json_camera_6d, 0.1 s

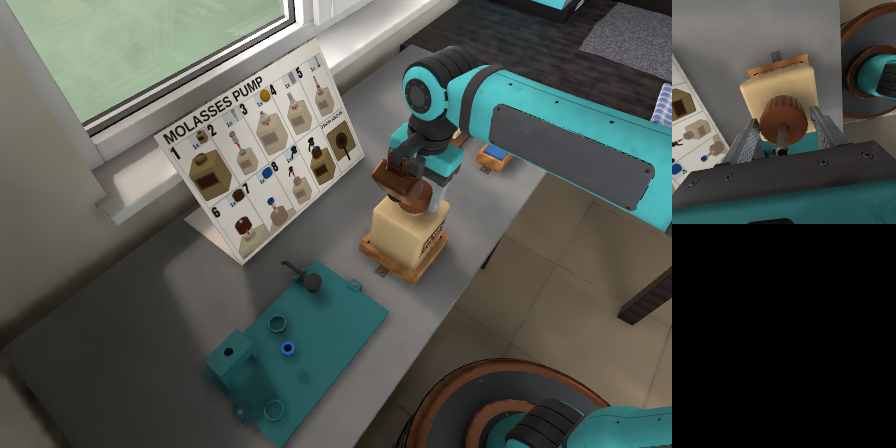R 144 -55 738, 0 61 80, 76 52 -39, 70. Camera 725, 0 -61 -79
{"arm": {"position": [0.144, -0.055, 0.738], "rotation": [0.647, -0.606, 0.463, 0.763, 0.515, -0.391], "gripper": 0.070}}

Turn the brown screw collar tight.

{"arm": {"position": [0.144, -0.056, 0.738], "rotation": [0.635, -0.614, 0.469, 0.772, 0.505, -0.385], "gripper": 0.070}}
